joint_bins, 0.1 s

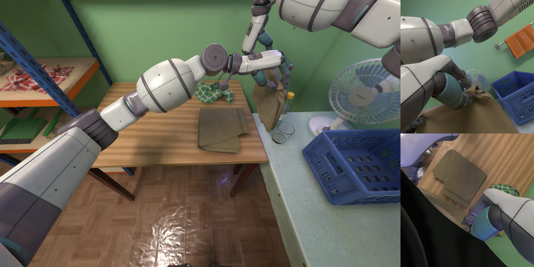R joints 124 33 -89 70 86 -102 -53, 839 -280 1098, 0 -72 -69, 0 69 -72, 2, tips 22 39 154, 31 62 155, 6 61 154. L joints 90 19 -63 98 107 -34 -40, 658 -280 1097, 0 -72 -69, 0 69 -72, 3, tips 21 -45 153, 33 -68 154, 7 -69 155. Torso joints 437. Base. Head 0 52. Camera 212 0 1385, 62 0 -78, 0 -100 0

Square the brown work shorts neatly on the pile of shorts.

128 128 128 128 128 128 128 0 128 128 128 128 128 128 128 128 128 128 128 128 128 128 128 128 1 128 128 128 128 128 128 128 128 128 128 128 128 128 128 128
